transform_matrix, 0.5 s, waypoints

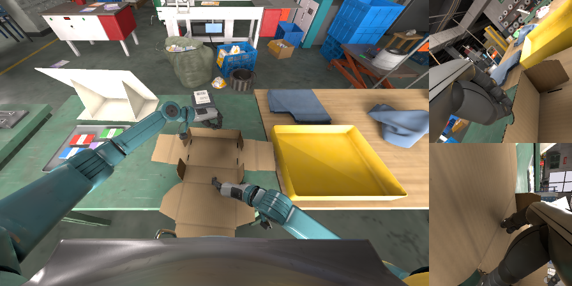R 336 -61 814, 63 -3 -78, 9 100 3, 96, tips 15 -13 123, 21 105 124, 4 106 125. L 561 -13 906, 17 -41 -90, -33 83 -44, 0, tips 14 -44 123, 21 -53 125, 4 -51 124. Base. Head 0 54. Camera 132 -1 1378, 58 0 -81, 0 -100 0
right matrix: -0.772 0.088 0.629 0.336 0.087 0.996 -0.032 -0.061 -0.629 0.030 -0.777 0.814; gripper: 0.096; thumb: 0.015 -0.013 0.123; index: 0.021 0.105 0.124; middle: 0.004 0.106 0.125
left matrix: -0.928 -0.333 0.166 0.561 -0.372 0.833 -0.410 -0.013 -0.001 -0.442 -0.897 0.906; gripper: 0.000; thumb: 0.014 -0.044 0.123; index: 0.021 -0.053 0.125; middle: 0.004 -0.051 0.124
base: 0.000 0.000 0.000
head: 0.001 0.950

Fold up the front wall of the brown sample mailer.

right matrix: -0.785 0.080 0.614 0.333 0.049 0.997 -0.067 -0.062 -0.617 -0.023 -0.787 0.803; index: 0.034 0.111 0.121
left matrix: -0.956 -0.252 0.151 0.492 -0.294 0.812 -0.504 -0.006 0.004 -0.526 -0.850 0.953; thumb: 0.016 -0.047 0.123; index: 0.021 -0.050 0.124; middle: 0.004 -0.050 0.124
head: -0.001 0.949
